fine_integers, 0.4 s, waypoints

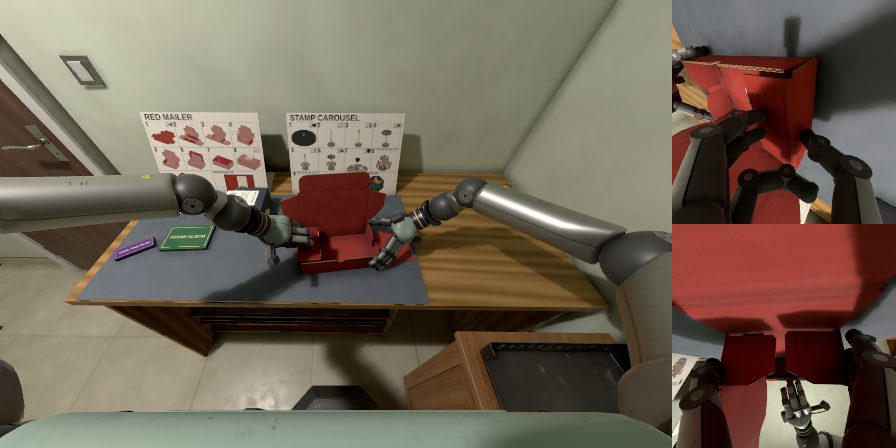R 557 -111 48, -5 78 -62, -99 -10 -4, 126, tips 0 -83 141, 23 76 146, 0 76 146, -23 78 144. L 533 104 86, 30 -50 -82, 4 86 -51, 39, tips 0 27 145, 23 -29 146, 0 -29 146, -23 22 98. Base. Head 0 48. Camera 134 0 610, 67 0 -75, 0 -100 0
55749,-11055,4751,-17889,15796,8182,12610,0,-8261,14105,2303,7586,14560,0,7599,14556,-2303,7823,14418,53278,10368,8619,-635,27381,-7607,3851,0,2712,14535,2303,-2923,14642,0,-2909,14644,-2303,2192,9816,0,0,0,-2,8376

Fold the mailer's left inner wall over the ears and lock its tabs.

55725,-11029,4747,-17896,15774,8177,12610,0,-8049,14219,2303,7625,14544,0,7532,14618,-2303,7562,14478,53388,10257,8412,-775,27770,-6732,3631,0,2506,14484,2303,-2828,14644,0,-2856,14676,-2303,2165,9793,-1,-16,-10,-85,8398
